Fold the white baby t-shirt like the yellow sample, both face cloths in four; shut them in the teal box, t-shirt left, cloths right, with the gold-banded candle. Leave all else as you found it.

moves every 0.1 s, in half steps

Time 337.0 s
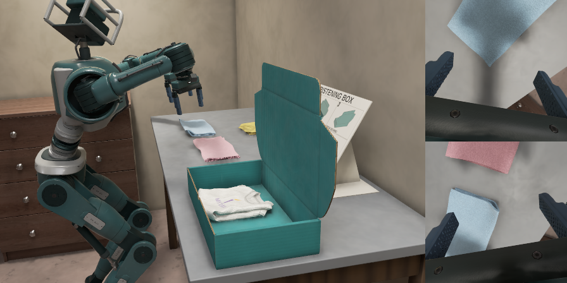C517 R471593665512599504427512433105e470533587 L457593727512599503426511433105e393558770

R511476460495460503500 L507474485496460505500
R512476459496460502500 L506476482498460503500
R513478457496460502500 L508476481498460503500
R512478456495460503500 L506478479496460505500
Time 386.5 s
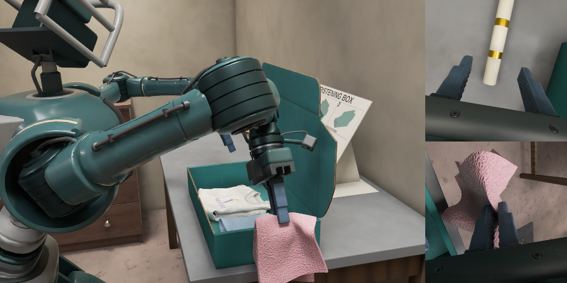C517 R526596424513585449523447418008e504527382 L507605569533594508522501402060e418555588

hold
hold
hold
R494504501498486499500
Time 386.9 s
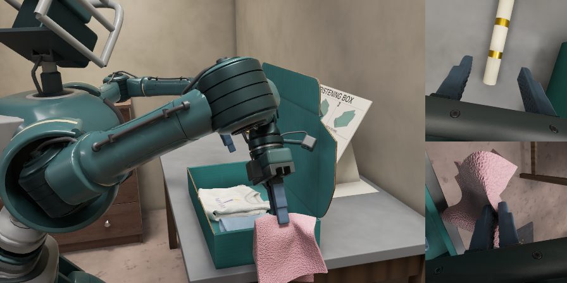C517 R526596424513585449523447418008e504527382 L507605569533594508522501402060e418555588

R488510503500472497500e495492493
R482514516500466497500e497492500
R479514530500470500500e502496517
R482514542499480502500e508500532
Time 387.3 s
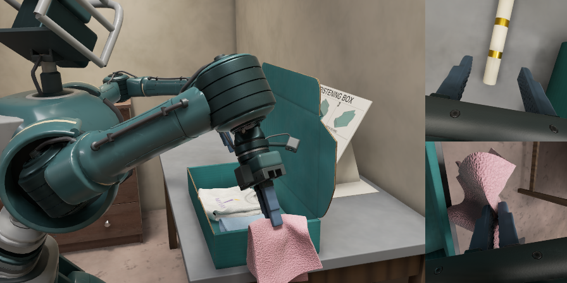C517 R523598426523585452537447424007e504526383 L507605569533594508522501402060e418555588

R489512547500490500500e511502541
R495510549502500501500e511504547
R496508550502506501500
R496508550500512500500 L500500500
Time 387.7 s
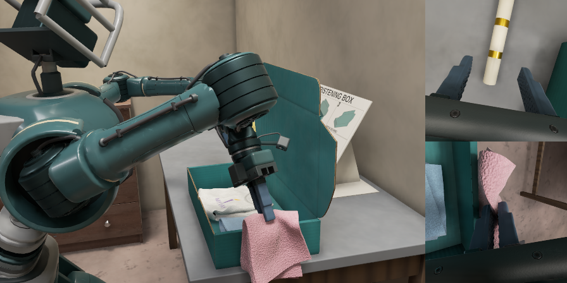C517 R521601437524585453540447425007e506527393 L507605569533594508522501402060e418555588

R498508552500516500500
R496508550500518500500
R496510548503518500500
R497508530
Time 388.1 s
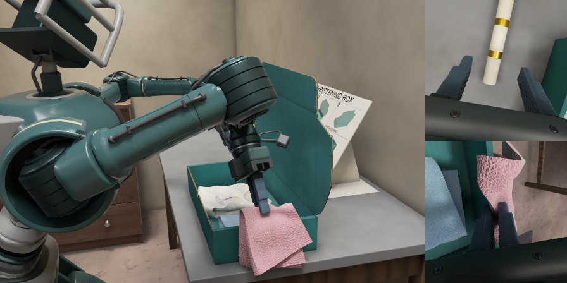C517 R520602447519584450530446421008e508529404 L507605569533594508522501402060e418555588

hold
R502504501
hold
hold
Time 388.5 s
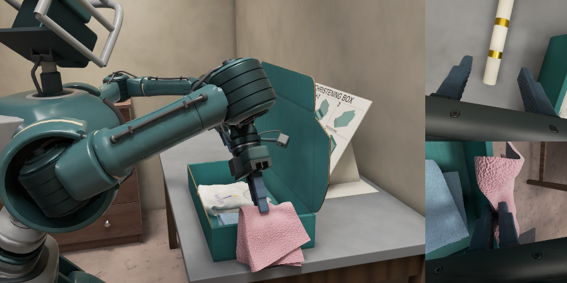C517 R520602449518585450529447421008e508530406 L507605569533594508522501402060e418555588

hold
hold
hold
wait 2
R501490498502502501500
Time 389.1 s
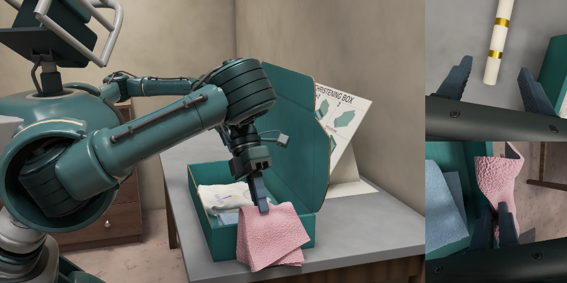C517 R520602449518585450529447421008e508530406 L507605569533594508522501402060e418555588

R503478500503504500500
R502472507503504500500
R500474513500504500500
R497480523500506500500
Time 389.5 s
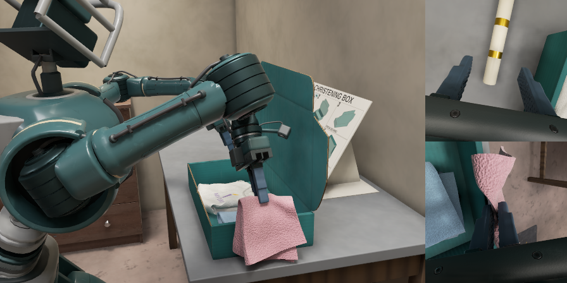C517 R520597451516585450527447419007e507528406 L507605569533594508522501402060e418555588

R497488530500506500500
R496500535500506500500
R494510536500506500500
R493516538501506498500
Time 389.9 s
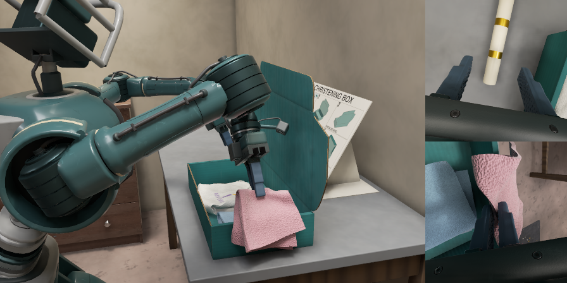C517 R519597458514585449524447418007e506529413 L507605569533594508522501402060e418555588

R493522538501504498500
R493526538
R494528536500502500500e495516542
R493528535
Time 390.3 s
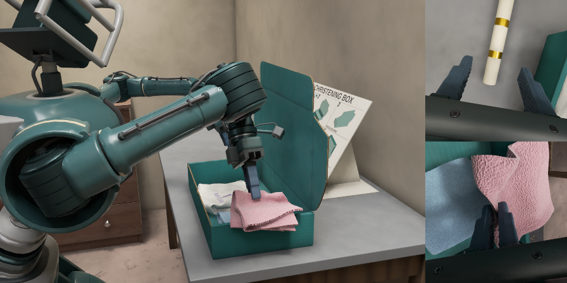C517 R517603466513585449522447418007e506532421 L507605569533594508522501402060e418555588

R492528532
R492530532
R494528531
R494526531
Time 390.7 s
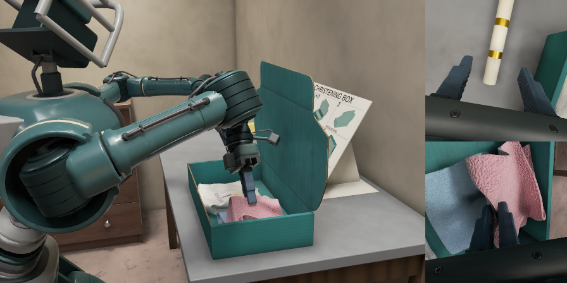C517 R515608472513585449522448418007e505537428 L507605569533594508522501402060e418555588

R495522529
R495522529
R495522526
R494520523
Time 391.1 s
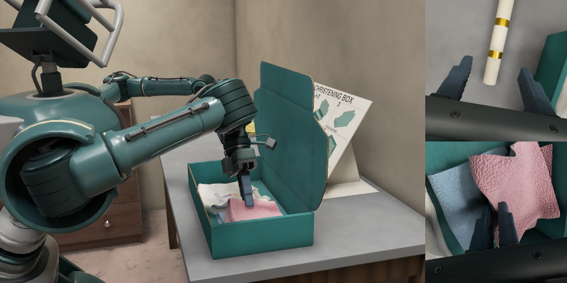C517 R514613478513585449522447418007e503541434 L507605569533594508522501402060e418555588

R494518523
R496514522
R496512518
R498508509
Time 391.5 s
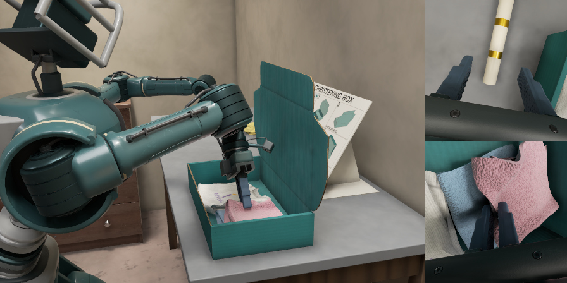C517 R513616482513585449522447418007e502544439 L507605569533594508522501402060e418555588

hold
hold
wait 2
R497498508501500498500
R493496515
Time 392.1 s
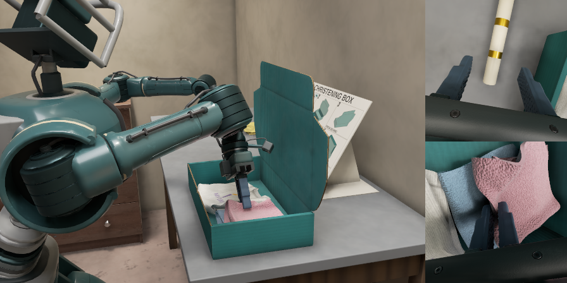C517 R513616482514585449522447418007e501544439 L507605569533594508522501402060e418555588

R492498519
R494502518500500500500
hold
hold
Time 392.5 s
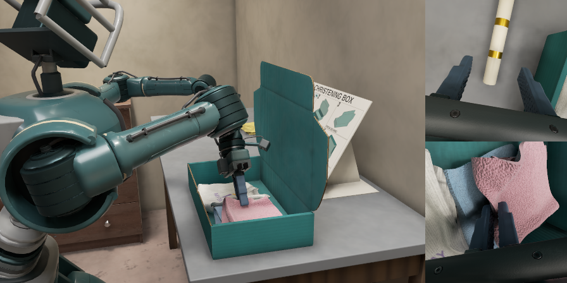C517 R512616485514585449522447418007e500545442 L507605569533594508522501402060e418555588

hold
R499500502
hold
R498500503
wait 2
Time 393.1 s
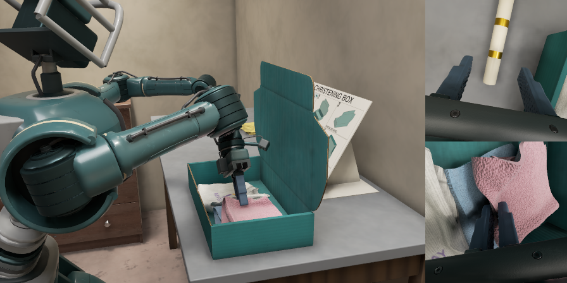C517 R512616486514585449522447418007e500545442 L507605569533594508522501402060e418555588

hold
hold
R500502500500500500517
hold
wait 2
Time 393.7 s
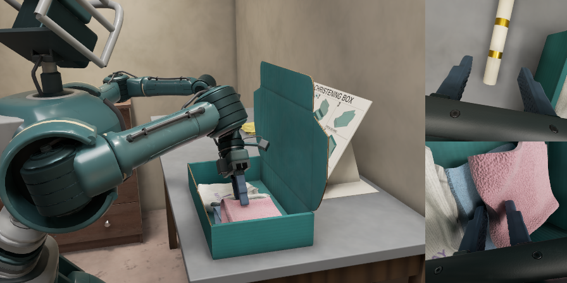C517 R512616486514585449522447418024e500545443 L507605569533594508522501402060e418555588

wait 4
R501498498
hold
hold
hold
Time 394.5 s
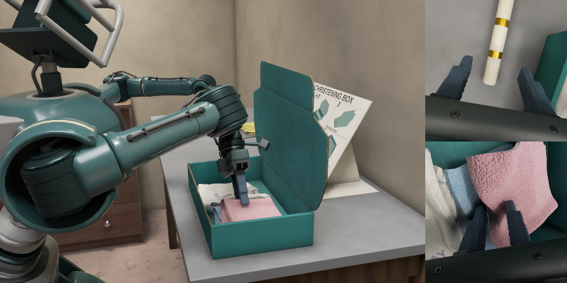C517 R512616486514585449522447418024e500545442 L507605569533594508522501402060e418555588

R498490509500500500540
R496476518500498500540
R495462519502498501540
R496454515506500502540
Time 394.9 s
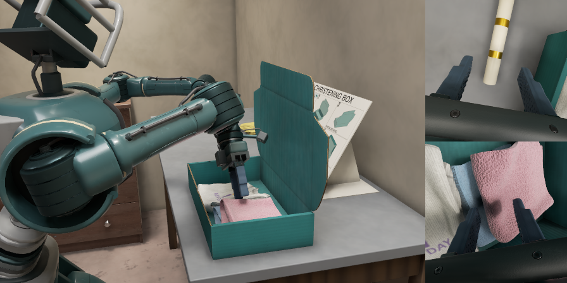C517 R511611488514585449523447418043e498544444 L507605569533594508522501402060e418555588

R495454503512500504540
R492460494519500505540
R488462486523500506539
R486460482523500506500
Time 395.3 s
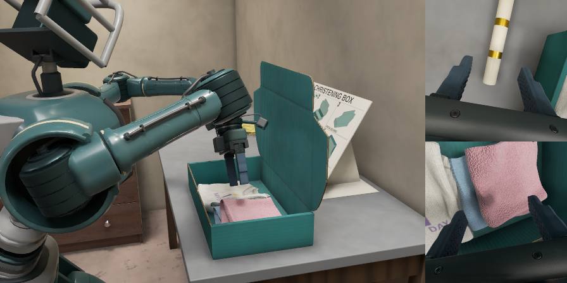C517 R509602487511592462525461412084e501537436 L507605569533594508522501402060e418555588

R486460479521500506500e517464437
R487460477521500506500
R488460473521500506500
R489460469522500507500
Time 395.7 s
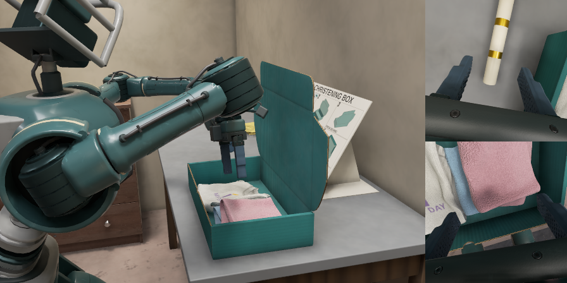C517 R506593482507597477527476407100e505530422 L507605569533594508522501402060e418555588

R489458466522500507500
R488458463521502506500
R488458457521502506500
R488458457521500506500
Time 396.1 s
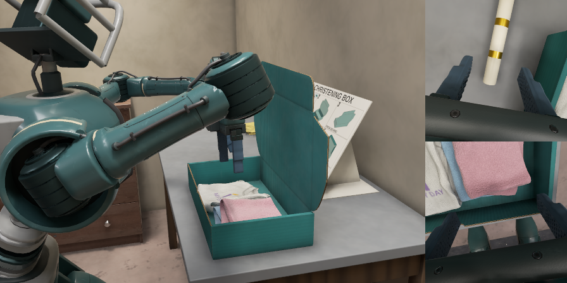C517 R504585475503599491527490404100e507527405 L507605569533594508522501402060e418555588

R491466463516500505500
R494476472512500504500
R497486485
hold
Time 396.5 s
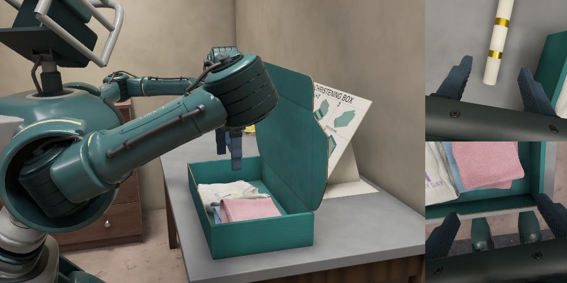C517 R503580469500600500527500404100e506527394 L507605569533594508522501402060e418555588

hold
hold
R501504498500506500460
R501508496500514500460
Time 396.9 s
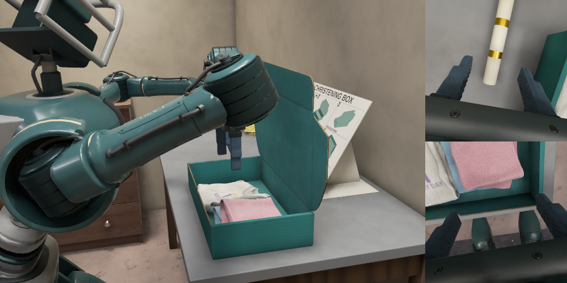C517 R503580469500600500524500403093e506527394 L507605569533594508522501402060e418555588

R501514493500524500460e496496492
R502518491500530500460e496496492
R502518491500534500466e497498490
R502520491500534500500e499500492
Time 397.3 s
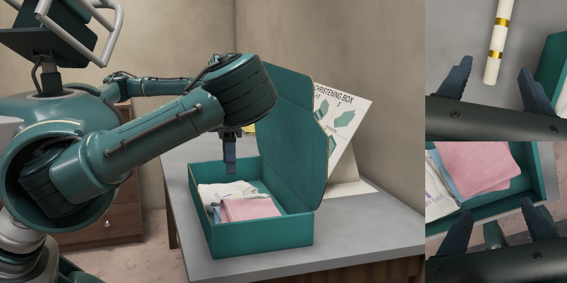C517 R503584467500600500503500400057e506527392 L507605569533594508522501402060e418555588

R502520491500534500500e499500492
R502518491500534500500e499500492
R503518490500534500500e499500492
R503518490500534500500
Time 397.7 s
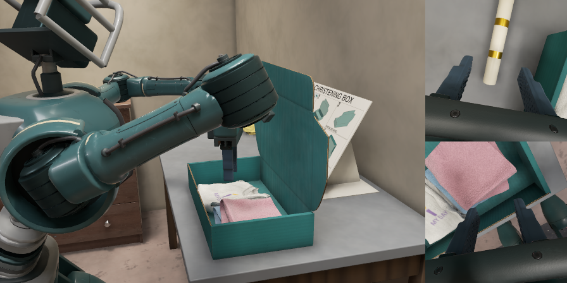C517 R504588465500600500478500402046e506527390 L507605569533594508522501402060e418555588

R502518491500534500500
R502518491500534500500
R502520491500534500500
R503520490500534500500
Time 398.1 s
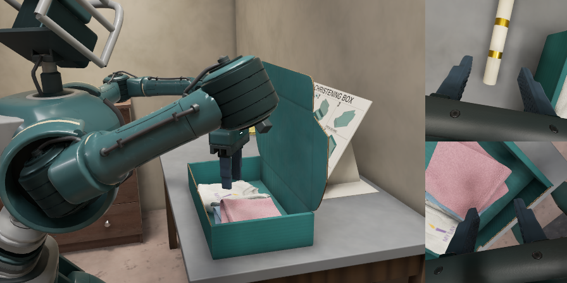C517 R504592463500600500455500411046e506527389 L507605569533594508522501402060e418555588

R502518491502534501500
R502518491500534500500
R502518491500534500500
R502518491500534500500e497494495
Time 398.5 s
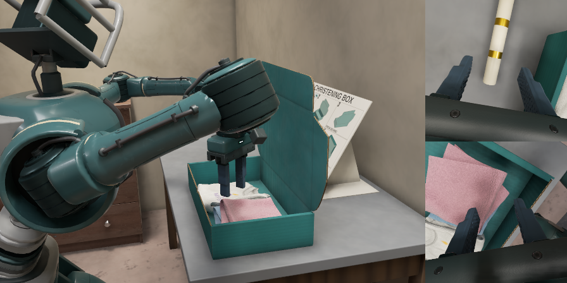C517 R505595461500600500434500425046e506528387 L507605569533594508522501402060e418555588

R503518490500534500500
R502518491500534500500
R502520491500534500500
R503520490500534500500
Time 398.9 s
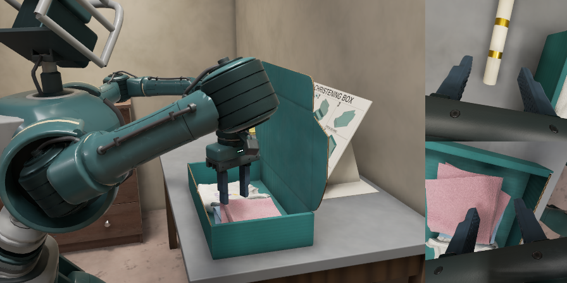C517 R505599460500600500420500440046e505527386 L507605569533594508522501402060e418555588

R503518490500534500500
R502518491500534500500
R502518491500534500500
R502518491500532500500
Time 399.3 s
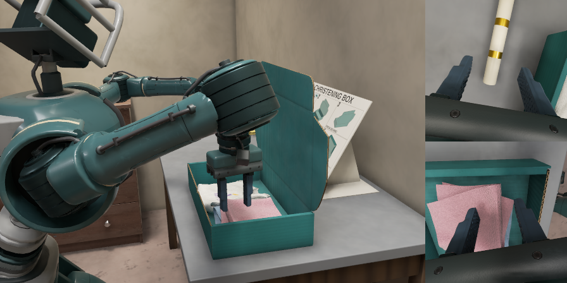C517 R506603458500600500408500462046e506528385 L507605569533594508522501402060e418555588

R502514491500528500500
R501512496500520500500e497494500
R501506498500510500500
hold
